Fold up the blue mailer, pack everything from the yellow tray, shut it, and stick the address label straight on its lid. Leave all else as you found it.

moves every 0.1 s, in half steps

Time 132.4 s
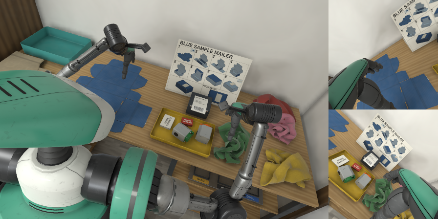C548 R580639364500600500516500599096t515488623i521606624m504606625r487607622l472604602e571663297 L478638427500600500485500401096t515512623i521394624m504394625r487393622l472396602e409642390

hold
B501504499
B505513495
R497498501 L497500501 B511526491
B516539487
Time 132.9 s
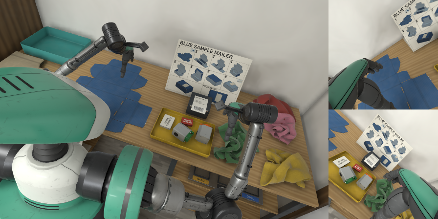C548 R575640365499600501518499598096t515488623i521606624m504606625r487607622l472604602e567663299 L476638430499600500483500401096t515512623i521394624m504394625r487393622l472396602e406641393

B520550484
B523557480
B525560479
B524559479
B523556481
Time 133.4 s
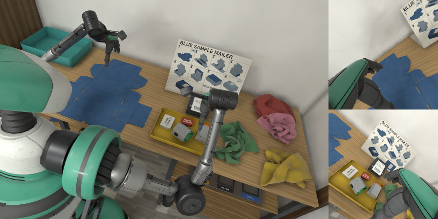C548 R553639373500600500525500597096t515488623i521606624m504606625r487607622l472604602e542663307 L457638445500600500476500403096t515512623i521394624m504394625r487393622l472396602e387642412

B520550483
B516541486
B511528490
B506514495
hold
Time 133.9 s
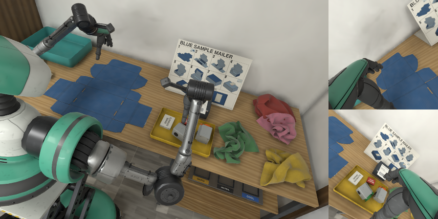C548 R541639378500600500528500596096t515488623i521606624m504606625r487607622l472604602e526663313 L449638453500600500473500404096t515512623i521394624m504394625r487393622l472396602e376642424

hold
hold
hold
hold
hold
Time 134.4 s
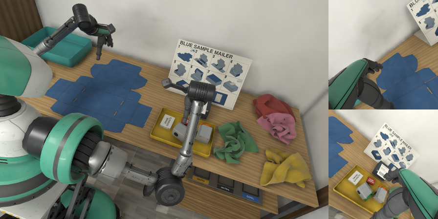C548 R542639378500600500528500596096t515488623i521606624m504606625r487607622l472604602e526663313 L449638453500600500473500404096t515512623i521394624m504394625r487393622l472396602e376642424

hold
hold
R498490499e499492502 L499488497e502494497
R497472498e497478501 L498470496e504480489
R498452496503500499500e497458498 L498452496503500499500e509466480
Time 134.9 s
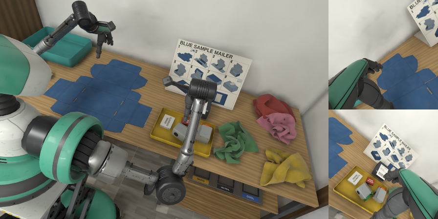C548 R542636378500600500528500596096t515488623i521606624m504606625r487607622l472604602e526661313 L449634453500600500473500404096t515512623i521394624m504394625r487393622l472396602e376640423

R499442495e497448498 L499442495e514460476
R499444497e499446497 L499442497e517460475
R500452500e499450497 L500452500e514462476
R501460503e495454497 L500462504e510466478
R500464504e495458497 L502466504e511470476
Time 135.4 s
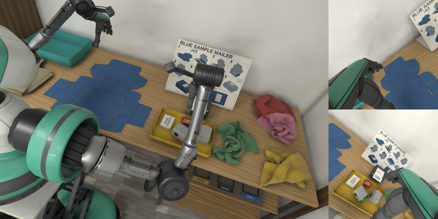C548 R542623377500600501528499596096t515488623i521606624m504606625r487607622l472604602e525648312 L449621452500600501473501404096t515512623i521394624m504394625r487393622l472396602e380630417

R501472503e492466498 L501474503498500499500e511478476
R501488503497500501500e493484500 L501492503e511494481
Le509504489
R499504502
hold
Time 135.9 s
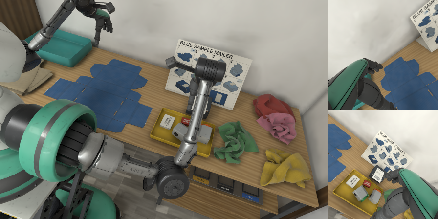C548 R542621378500600500528500596096t515488623i521606624m504606625r487607622l472604602e524644312 L449620453500600500473500404096t515512623i521394624m504394625r487393622l472396602e382628413

hold
hold
Lm500501500
Li498500500m500515500r500508501l500501501
Li496500500m500547485r500538496l502520507
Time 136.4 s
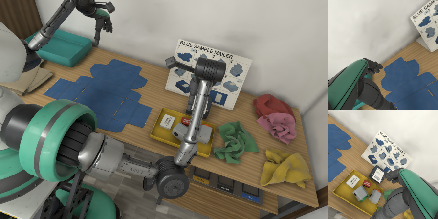C548 R542621378500600500528500596096t515488623i521606624m504606625r487607622l472604602e524644312 L449619453500600500473500404096t515512623i520394624m504405625r487400622l472397603e382628413

Li495500500m501554465r502562471l505552498
R500498500 Lm502539454r502552450l507561471
Li498500500m502516466r503524452l505539452
Ll502512465
Ll500499484
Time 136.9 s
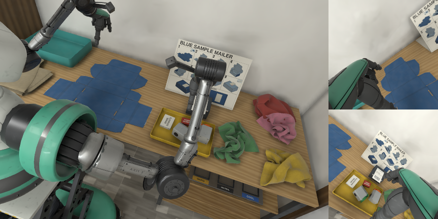C548 R542621378500600500528500596096t515488623i521606624m504606625r487607622l472604602e524644312 L449619453500600500473500404072t515512623i515395624m506456575r490460567l479462564e382628413

hold
Rm500499500 Lm500500499l500499497
Ri498500500m500485500r500492501l500499501
Ri496500500m500453485r500462496l502480507
Ri495500500m501446465r502438471l505448498
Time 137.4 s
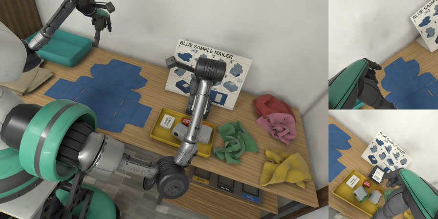C548 R542621378500600500528500596085t515488623i518605624m504570617r487578621l473590608e524644312 L449619453500600500473500404072t515512623i515394624m506456574r490460566l478461560e382628413

Rm502461454r502448450l507439471
Ri498500500m502484466r503476452l505461452
Rl502488465
Rl500501484
hold
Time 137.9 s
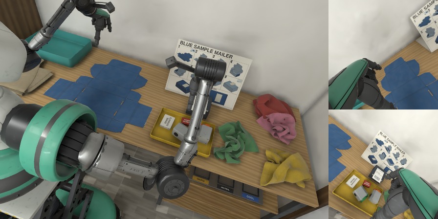C548 R542621378500600500528500596072t515488623i515605624m506544575r490540567l479539562e524644312 L449619453500600500473500404072t515512623i515394624m506456574r490460566l478461560e382628413

R483514506500492500500t500501500i500499500m500500499l500501497e494510490 L483514493500508500500t500499500i500501500e474514508
R452542516503478499500t500510503i500490503m500500498r500501498l500500497e486522471 L454542483500522500500t500490503i500510503m500500499r500500499l501500499e424538521
R426564524503468499500t500502500i500499500m500500499r500501500l500500499e480528454 L428566477503532499500t500498500i500501500m499500500l501500500e379552525
R415570527502464501500t500504501i500497501e480522447 L418576474501536498500t500496501i500503501m500500501e358548518
R415568527502462501500t500510502i500490502r500500499l501500500e479520456 L418576469499538497500t500490502i500510502m500500499l500500499e360544503
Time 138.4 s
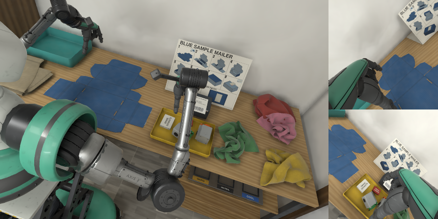C548 R528633383500600501506499600064t515493624i515600625m506544574r490541566l478539559e521648304 L436632448501600502453502412064t515507624i515400625m506456574r490460566l479461560e362636417

R417570528503462502500t500502500i500496500m500500501r500499500l501500500e478528474 L421576469498540499500t500498500i500504500m501500500l500501500e373552485
R417572528503462502500t500504499i500498499 L423576470500540500500t500496499i500503499
R417572528503462502500t500503499i500501499r500500501 L424576472500538500500t500496499i500500499m500500501r500500501l500500501
R419570529503464502500t500506499i500496500 L424576472499538497500t500494499i500504500
R419570529503464502500t500503498i500495500 L422576471499538497500t500497498i500505499
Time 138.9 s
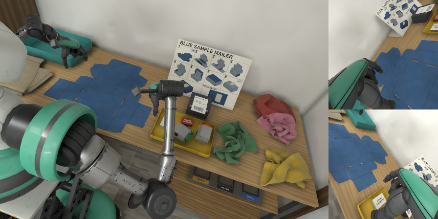C548 R507652391499600503474497597051t515502625i515593626m506544574r490540566l479539559e516655300 L417652440503600502426503433050t515497625i515408626m506456574r490460566l479461560e332650409

R417570528503462502500t500502499i499493495 L422574471501538498500t500498498i500504498
R417570528503462502500t500504495i500496496 L422574471501538498500t500496494i500505493
R419570529503464502500t500505493i500496492 L424576472501538498500t500495493i500505492
R419572529503464502500t500504493i500496492 L425578473500536500500t500496494i500504493
R421574529503462502500t500505491i500496492 L430580474500536500500t500495491i500504493
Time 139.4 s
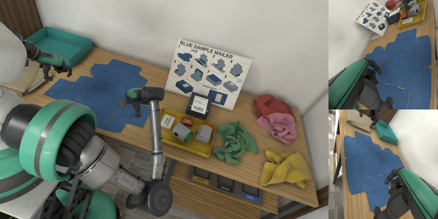C548 R486670398497600503444495583039t515509617i515583615m506544574r490540566l479539559e513659302 L398671433504600502408505461039t516491616i516417616m506456574r490460566l479461560e305652390

R427580527504462500500t500505491i500496492 L433584476499536497500t500495491i500504492
R439588525504464500500t500505492i500495494 L444590482499536497500t500495492i500504493
R454596520503466502500t500504499i500497500 L457598487501534498500t500498499i500501500
R471604514502468501500t500511498i501490498m500500497r500500497l500500498 L474604492503532499500t500490498i501509498m500500498r500499498l500500498
R487610506502470501500t500503499i500498499m500500499r499500500l499500500e475526504 L489608496501530498500t500497499i500502499m500500499r500500499l500500499
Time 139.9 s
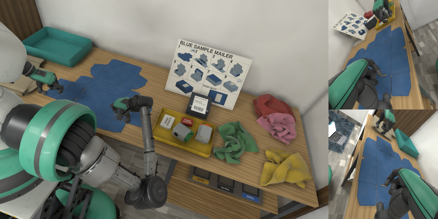C548 R474695402495600504422494562023t516520608i516573609m506544573r490540565l479539558e510664307 L386695429507600501401507490025t516481608i516426609m506456573r490460565l479461559e294649377

R497590501502478501500t501507497i501494497m500500498r500500498l500500499 L498586499500522500500t501493498i501506497m500500498r500500498l500500498
R501548498t501496499i500504499m500500502r500500501l500500501 L501546498500512500500t501504499i500496499m500500501r500500501l500500501
Rt500496499r500500501
R502498501503500499500 Lt500504500
hold
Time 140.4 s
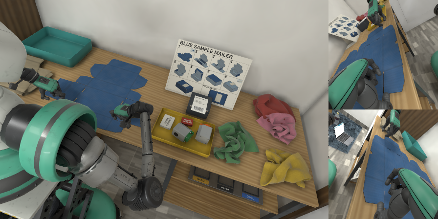C548 R474704402494600505418493556028t516517607i516577607m506544575r490540566l478539559e507667307 L386704429507600500400507497029t516483607i516423607m506456574r490460566l478461560e296653376

Rt500499500
hold
hold
L499498502
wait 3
R496532507 L503534502
R495562513497500501500 L508564507
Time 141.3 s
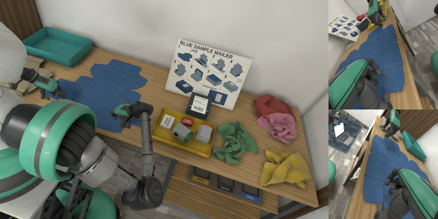C548 R474705403495600505418493556029t516517607i516577607m506544575r490540566l478539559e506667307 L386706429507600500400507497029t516483607i516422607m506456574r490460566l478461560e297654376

R494560510 L507560504
R496532507 L505530503
R489510503 L509510496
R482506503 L517508494t499500500
R478504506 L522506494
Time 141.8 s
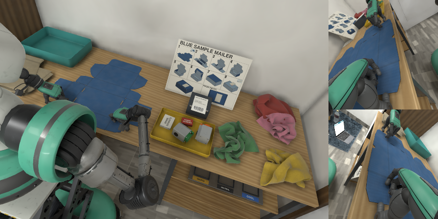C548 R472713405495600504418494556029t515516607i516577607m506544575r490540566l478539559e504670309 L388713429506600501400506497030t515484607i516422607m506456574r490460566l478461560e300658376

R480504507 L522506494
R481496505501500503500 L520498493
R484488504t502504499 L517488494t501496498
R485476503t503506498 L515478495t503494497
R485466503t503508497 L515466495t503492496
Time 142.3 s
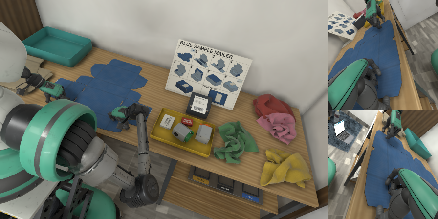C548 R471711406495600503417494556034t514511609i516577607m506544575r490540566l478539559e504670310 L390711429505600501400505498034t514488609i516422607m506456574r490460566l478461560e301658377

R477456503t503509496 L522456490
R469452505t503510495 L531450486t504491495
R457450510501500505500t504511494 L542450483500500493500t504491495
R446456513506502510500 L553456480498500487500t505490495
R435468516511504520500t504508496e472526505 L566468478499498478500t504493496
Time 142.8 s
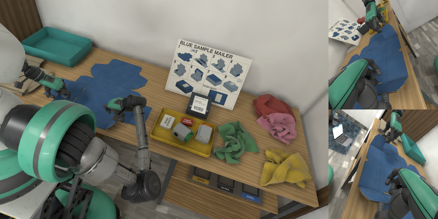C548 R465698407494600506418491556025t516520605i516577607m506544575r490540566l478539559e505669314 L396698427509600502400509498026t515481605i516422607m506456574r490460566l478461560e301657380

R432482519516504528500t502501499i500497500e460532489 L568482477499494469500t502499499i500503500
R435494516520504530500t500498502i500496499m500500499 L564496477499494465500t500502502i500504500
R442504513520506530500t500502502i501492498m500500497r500501498l500500498 L556508479500494463500t500498502i501508498m500500498r500500498l501500498
R449518508519506527500t500510499i502487496r500500497l501500497 L549522479502494464500t501489499i502513496m500500497r500500497l501500497
R457528507520506525500t501512497i502488496m500500497r500500497 L540528482503494467500t501487498i502512496m500500497
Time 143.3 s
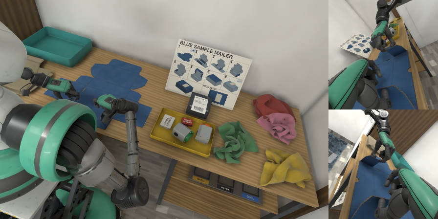C548 R449696412471594521425465556014t517526605i518567605m506544572r490540564l479539558e495676309 L412697422535593503407536494015t517474605i517432605m506456572r490460564l479461558e305665374

R462548506518506522500t501505499i501496499m500500497r500500497l501501498 L537546484502494473500t500494499i500504499m500500497r500500497l500500497
R467562506512506519500t501504500i500497501m500500497r500500497l500500498 L530560487501494478500t500497500i500502501m500500497r500500497
R477556503509504512500t501504501i500497501m500500497r500501497l500501498 L521558491502496485500t501497500i500503501m500500497l500499498
R489542503506502506500t501506499i501494499 L511542497501498491500t501495499i501505499r499499498
R497524501503500502500t500493503i499505503m500501504r500500504l500500503 L504524500500500496500t500507503i499497503m500500506r500500504l500501504
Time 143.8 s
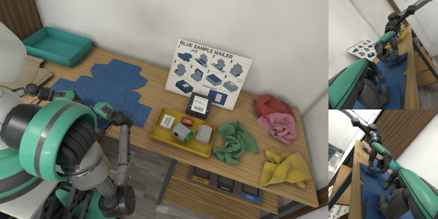C548 R441708413460586532433449554000t518537603i519559604m506544567r490541560l479540554e486680304 L419708420551586505414551492000t518463603i519440604m506456568r490460560l479460555e310672365

R503506499500500500500t499489504r500500504 L497510501500500500500t500512505i499494503l500501504
R525478493492498491500t499485504i498509503r500500504 L476482509499502513500t499516505i498492503r500500504l500501504
R553448489483496481500t499485505i499503501m500500502r500500502l500500502 L451452518497504526500t500517505i500497501r500500502
R567422488482496476500t499484502i499506500m500499502r500500502e564470521 L438422524497504530500t499518503i499495500
R567418488480496475500t500494500i500504500 L435416525498504531500t500505500
